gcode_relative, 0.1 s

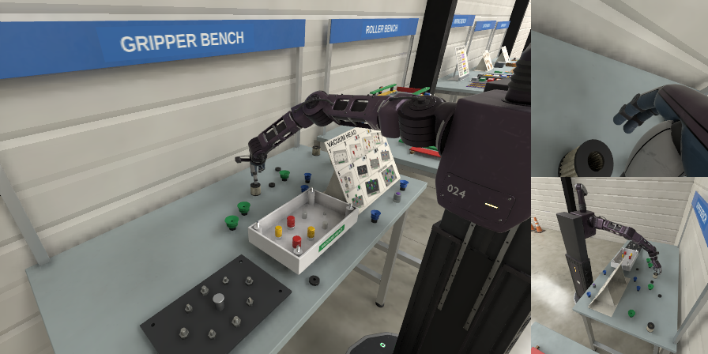R 208 -732 75, 0 0 -100, -41 -91 0, 61, tips 12 2 104, 20 76 105, 5 76 105, -8 34 56, -18 32 50. Base. Camera 691 189 635, -44 -76 -47, -86 51 -3

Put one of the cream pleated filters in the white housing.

G91 G1 X-0.1 Y0.2 Z-10.0 A0.0 B0.0 C0.0 S51.5
